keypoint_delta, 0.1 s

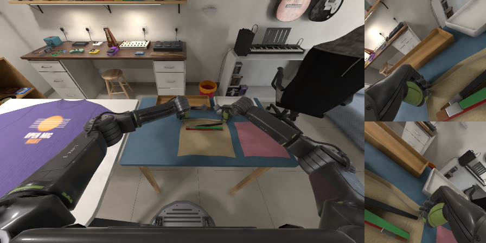R 244 539 488, 0 100 -1, 3 1 100, 0, tips 16 35 123, 21 46 124, 3 43 124, -12 47 122, -28 49 109. L 16 539 495, 0 100 0, -3 0 -100, 0, tips 16 -35 123, 22 -48 125, 3 -43 123, -12 -47 121, -28 -49 109. Base. Head 0 49. Camera 1333, 0 75 66, 100 0 0

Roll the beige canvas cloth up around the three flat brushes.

R502484492500501501500501501t504531485i497483491m502494497r500500500 L499486490496500502496499502t504469485i496519490m502506497r500499500l500500500 B500500500
